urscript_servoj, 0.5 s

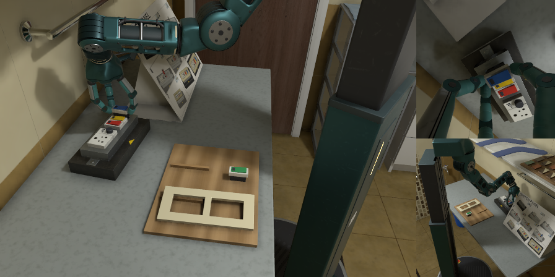R joints -49 28 68 -42 -92 -101, 439 294 92, 1 -6 -100, -83 55 -4, 30, tips 0 -9 152, 45 26 153, -8 4 153. Torso joints 796. Base. Camera -264 747 572, 51 -63 -59, -77 -64 2
servoj([-0.8614, 0.4969, 1.1782, -0.7382, -1.5990, -1.7599])
rq_move(203)
set_thumb([0.000, -0.009, 0.152])
set_index([0.045, 0.026, 0.153])
set_middle([-0.008, 0.004, 0.153])
set_torso([0.796])
set_base([0.000, 0.000, 0.0000])

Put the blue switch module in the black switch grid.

servoj([-0.8590, 0.4931, 1.1493, -0.7320, -1.5687, -1.7351])
rq_move(229)
set_thumb([0.000, -0.004, 0.150])
set_index([0.027, 0.016, 0.150])
set_middle([-0.003, 0.002, 0.150])
